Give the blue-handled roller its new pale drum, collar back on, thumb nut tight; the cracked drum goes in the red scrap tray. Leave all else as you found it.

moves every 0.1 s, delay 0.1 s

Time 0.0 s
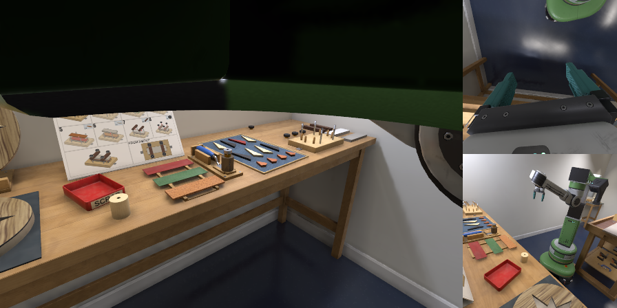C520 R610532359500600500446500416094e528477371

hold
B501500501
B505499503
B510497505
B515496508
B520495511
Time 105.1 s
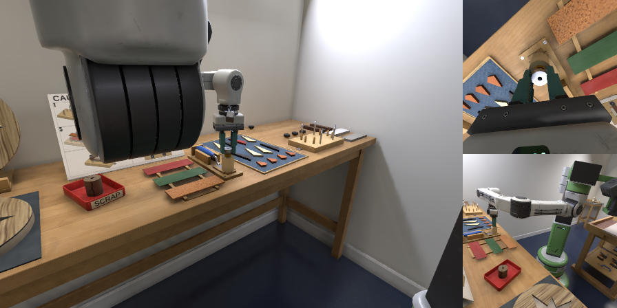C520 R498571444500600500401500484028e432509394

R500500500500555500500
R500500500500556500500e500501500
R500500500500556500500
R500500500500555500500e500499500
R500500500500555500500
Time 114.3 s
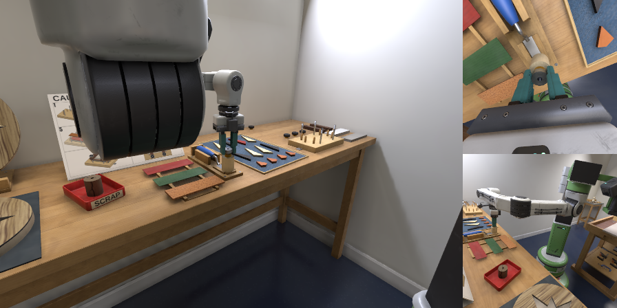C520 R498571444500600500597500525028e432509394

R500500500500553500500
R500500500500546500500e500499500
R500500500500536500510
R500500500500521500500
hold
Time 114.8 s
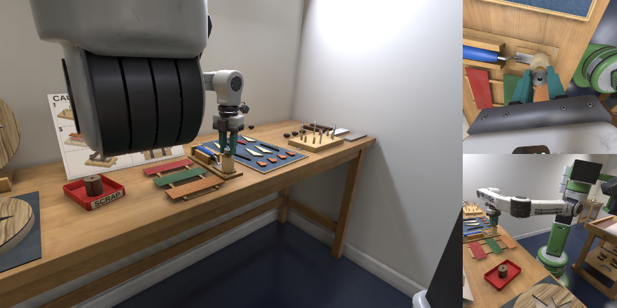C520 R498571444500600500585500447028e432509394

hold
hold
hold
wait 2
R501499500500486500500
R501499500500471500500e500498500
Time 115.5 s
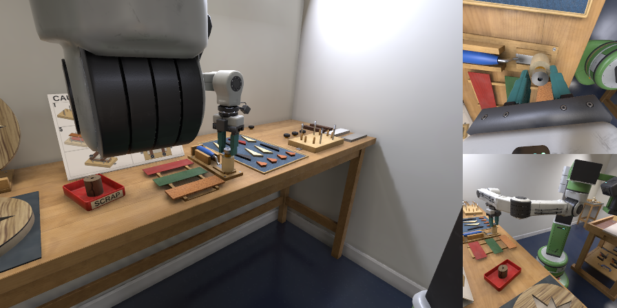C520 R498571444500600500583500445038e432509394

R500500500500459500500
R500500499500451500500e501498501
R500500499500446500500
R500499500500445500500
R499500500500445500500e500500500
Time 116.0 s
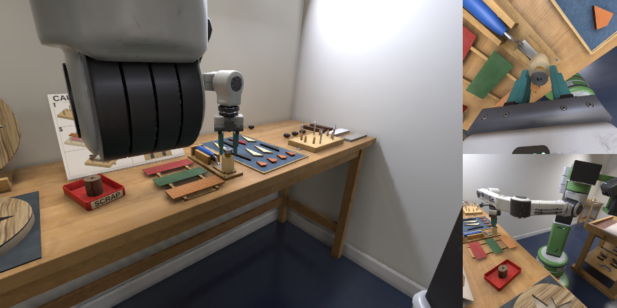C520 R498571444500600500598500517038e432509394

R500500500500445500500
R500500500500445500500e501497501
R500500500500445500500
R500499500500445500500
R500499500500445500500e500501500
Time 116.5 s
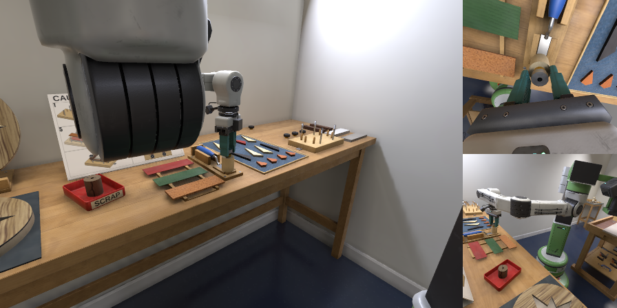C520 R498572444500600500537500593038e432509394

R500500500500445500500
R501499500500445500500e500498500
R501500499500445500500
R500499500500445500500e500500500
R500500500500445500500
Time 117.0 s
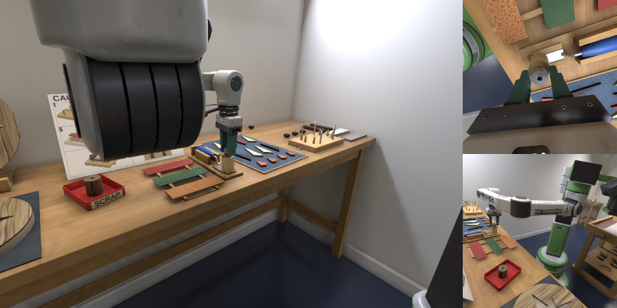C520 R498571444500600500441500581038e432509394

R500500500500445500500e500498500
R500500500500445500500
R500499500500445500500
R500500500500445500500e500499500
R500500500500445500500
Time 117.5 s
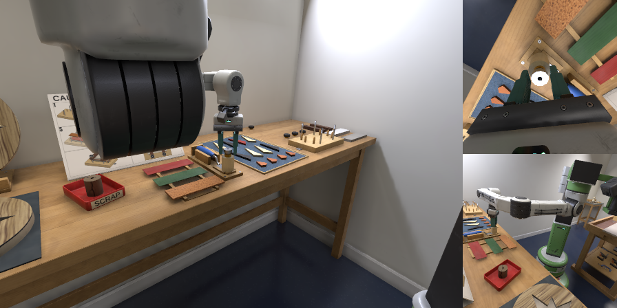C520 R498571444500600500400500492038e432510394

R500499500500445500500
R500500500500445499500e500502500
R501500500500445500500
R500500500500445500500e500499500
R500500499500445500500
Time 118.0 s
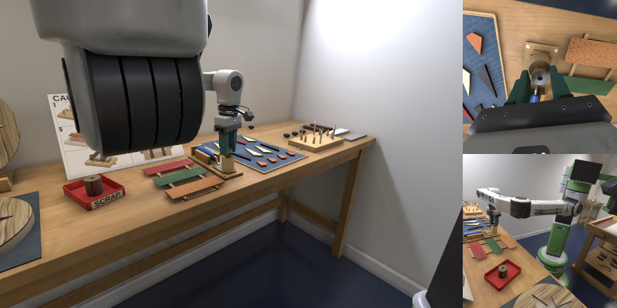C520 R498571444500600500454500411038e432510394

R500499499501446500500e498499499
R501500500500454500500
R500499500500464500500
R500499500500480500500
R500500500500493500500
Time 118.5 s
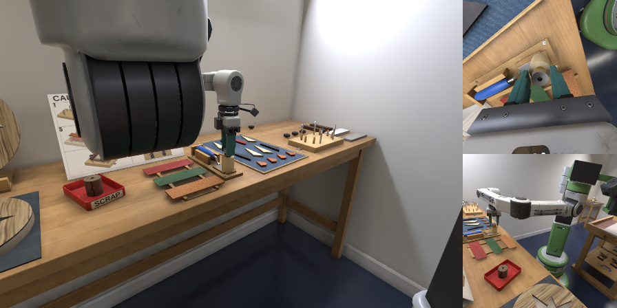C520 R498571444500600500539500408038e432510394

hold
R500500500500500500462
hold
hold
hold
hold
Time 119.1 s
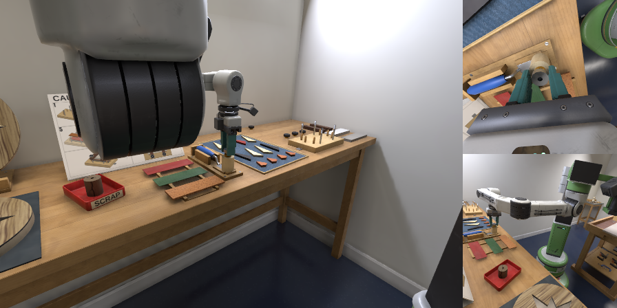C520 R498571444500600500545500411030e432511394

hold
R500500499500503500500
R500500499500514500500e501497501
R500500500500527500500
R500500500500541500500
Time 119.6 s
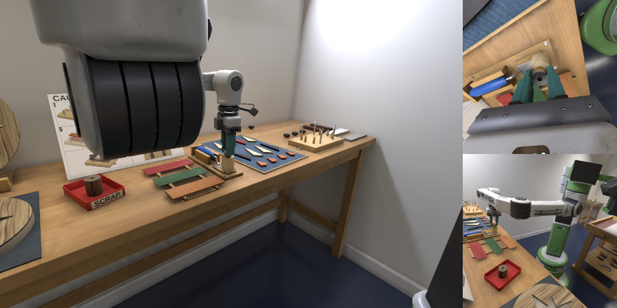C520 R498571444500600500537500407028e432510394

R500500500500550500500e500498500
R500500500500554500500
R500500500500555500500
R500500500500555500500e500500500
R500500500500555500500
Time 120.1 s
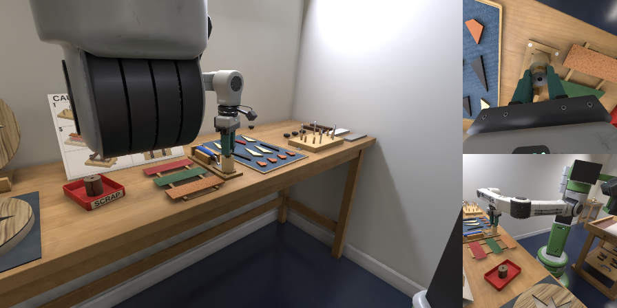C520 R498571444500600500451500413028e432510394

R500500500500555500500e501497501
R501500500500555500500
R501500500500555500500e500498500
R501500500500555500500
R500500500500555500500
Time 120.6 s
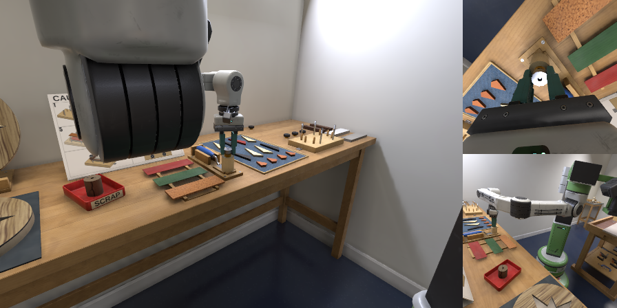C520 R498571444500600500400500495028e432509394

R500500500500555500500e500500500
R500500500500555500500
R501500500500555500500e500498500
R501500500500555500500
R501500500500556500500e500498500
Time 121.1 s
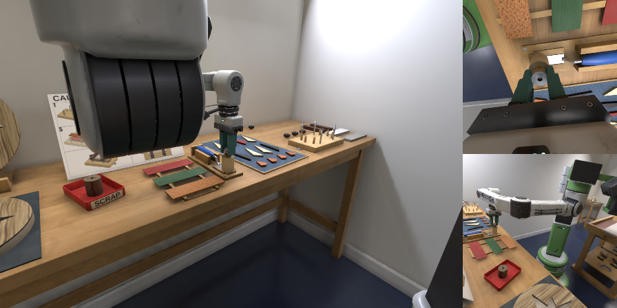C520 R498571444500600500443500582028e432509394

R501500500500556500500
R501500500500555500500
R500500500500555500500e500500500
R500500500500555499500
R500500499500555499500e498497499
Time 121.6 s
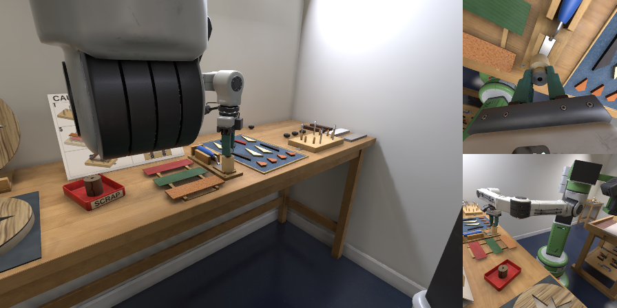C520 R498571444499600500540501592028e432509394

R501500499501555500500
R501500500500555500500
R500500500500555500500e500502500
R500500500500555500500
R500500500500554500500e500499500
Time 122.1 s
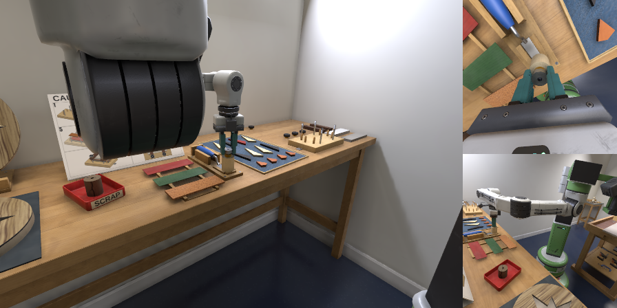C520 R498572444500600500599500515028e432509394

R500500500500546500500
R500500500500536500510
R500500500500520500500
R500500500500507500500
hold
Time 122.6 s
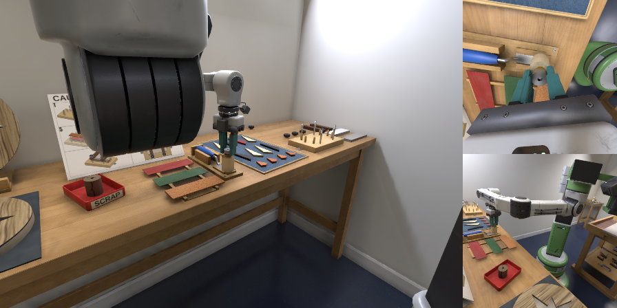C520 R498572444500600500584500446028e432510394

hold
hold
hold
hold
R500500499500487500500
R500500499500473500500
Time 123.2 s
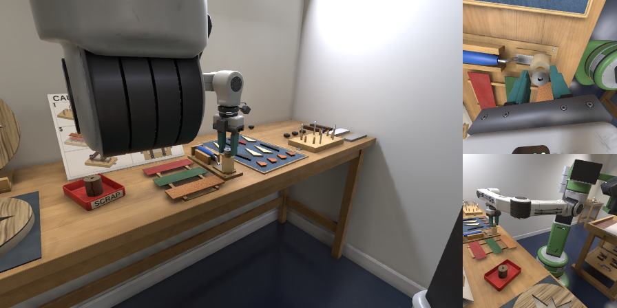C520 R498572444500600500583500445038e432510394

R500500500500461500500e501495501
R500499500500453500500
R500499500500448500500
R500500500500447500500e500501500
R500500500500448500500
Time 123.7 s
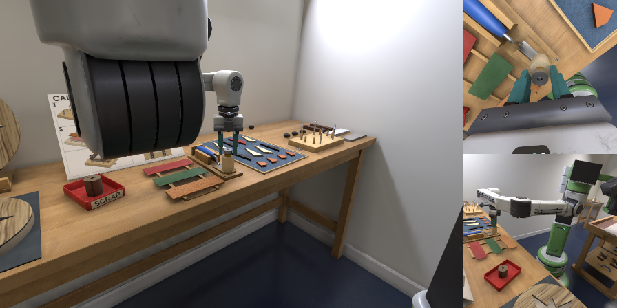C520 R498572444500600500599500514038e432510394

R501499500500448500500e500498500
R500500500500448500500
R500499500500448501500
R500500500500447500500e500499500
R501500500500447500500
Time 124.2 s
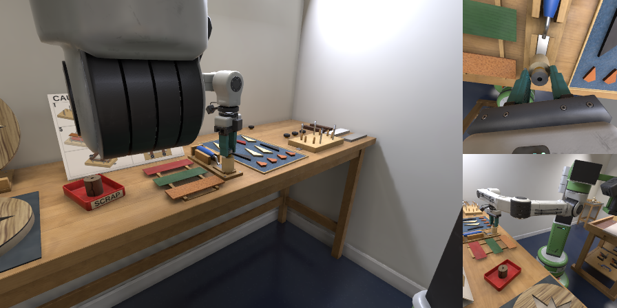C520 R498572444500600500545500589038e432510394

R500500500500448500500
R500500499500448500500e500501500
R500499500500448500500
R500499500500448500500e501498501
R500500500500447500500
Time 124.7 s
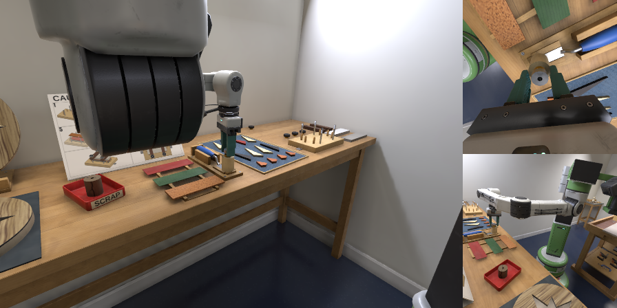C520 R498572444500600500452500588038e432510394

R500499500500447500500e500499500
R500499500500448500500
R500500500500448500500e500499500
R500501499500448500500
R500499500500448500500
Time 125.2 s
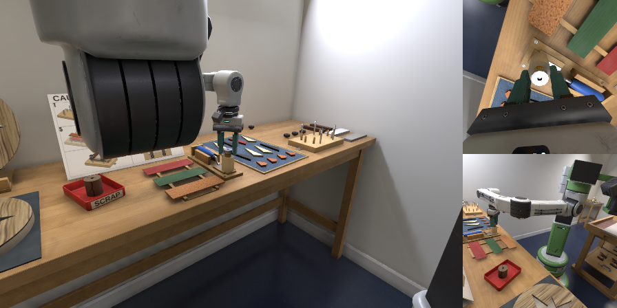C520 R498572444500600500401500510038e432510394

R500500500500447500500e500500500
R501500500500449500500
R501500500500456500500
R500499500500466500500e500500500
R500499500501481500500
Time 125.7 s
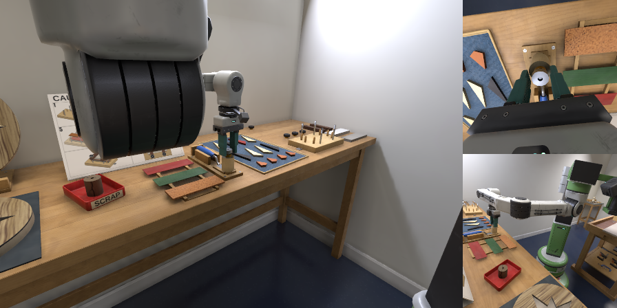C520 R498572444500600500431500427038e432510394

R500500500501493500500
R500501499500499500500
R500500500500500500462
hold
hold
hold
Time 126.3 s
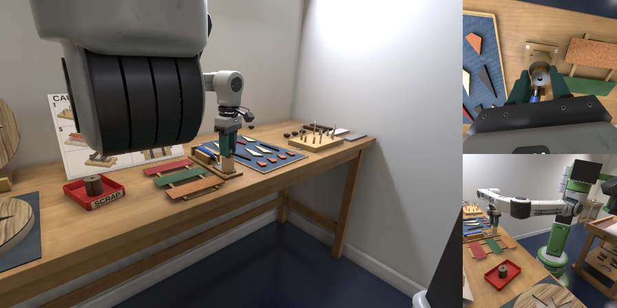C520 R498572444500600500445500416038e432510394

hold
hold
hold
hold
R500499499500503500500
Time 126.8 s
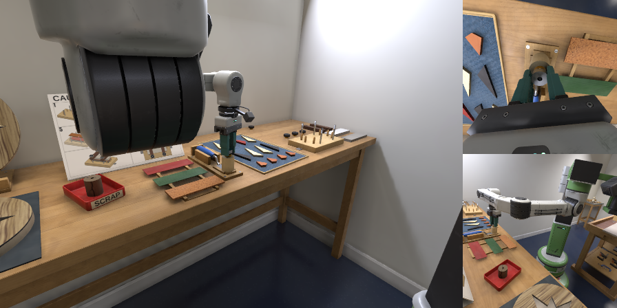C520 R498572444500600500445500416028e432510394

R500499499500513500500
R500499500500526500500
R500499500499539500500e500497500
R500499500500547500500
R500499500500551500500
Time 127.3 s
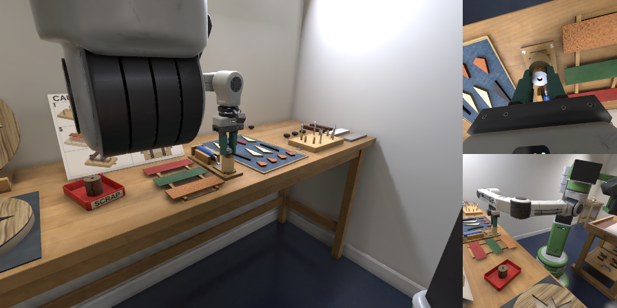C520 R498572444500600500414500448028e432510394

R500499500500552501500e500498500
R501499500500552501500
R501499500500552500500e500497500
R500499500500553500500
R500500500501553500500
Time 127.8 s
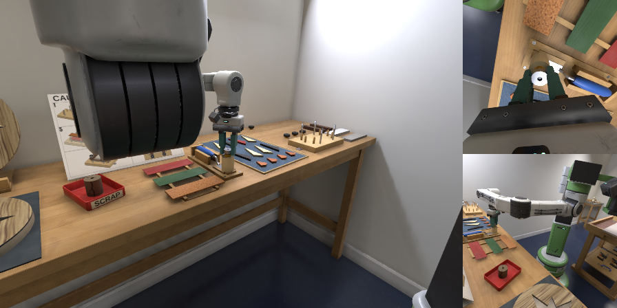C520 R498572444500600499408500540028e432510394

R500500500501552500500e501498501
R500499500500552500500
R500499500501552501500
R500500500501552500500e500499500
R500500500501553500500
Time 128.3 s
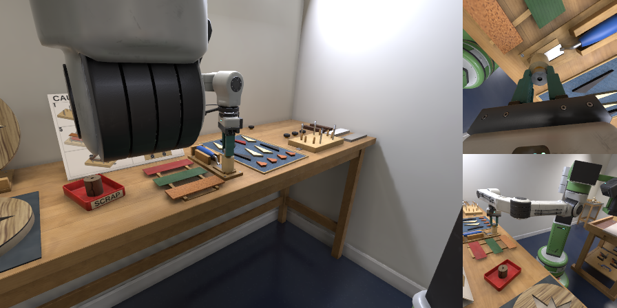C520 R498572444500600500481500598028e432510394

R500499500501553500500
R500499500501552501500
R500499500500552501500e500496500
R500499500500552500500
R500499500500552500500e500498500
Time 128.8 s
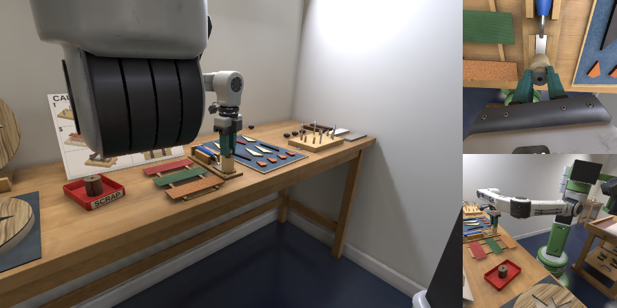C520 R498572444500600500570500572028e432510394

R500500500500552500500
R501500500500553500500e500497500
R500500500500553500500
R500500500500551500500
R500499500500544500500e500500500
